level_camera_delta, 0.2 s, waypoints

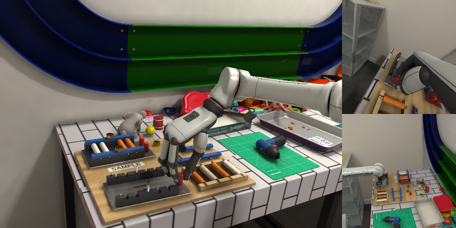R 60 482 765, -6 100 -6, -92 -8 -38, 7, tips 21 52 177, 34 82 178, 9 79 178, -15 60 80, -31 59 73. Camera 539, 2 37 93, 100 -7 0

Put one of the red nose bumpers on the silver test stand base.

R500505500500500500493t501507498i499496499m500498499r500500500l501500500
